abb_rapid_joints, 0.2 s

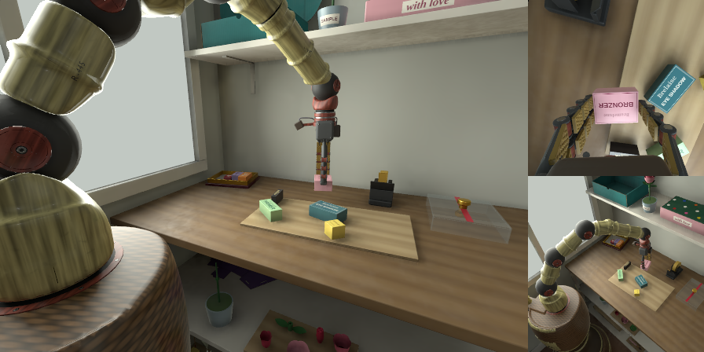R joints 42 32 21 71 -1 55 54, 544 -471 103, 0 -1 -100, -100 10 0, 74. Torso joints 156. Base. Camera -268 -357 330, 96 10 -27, 9 -100 -2
MoveAbsJ [42.4,31.8,21.2,70.7,-0.7,55.4,53.7], vmax, fine, tool0;
g_MoveTo 73.6;
Set_torso [156.1];
Set_base [0.0,0.0,0.0];

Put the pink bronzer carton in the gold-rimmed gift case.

MoveAbsJ [38.5,32.3,21.0,70.1,-0.1,56.0,47.2], vmax, fine, tool0;
g_MoveTo 71.6;
Set_base [0.1,0.0,0.0];
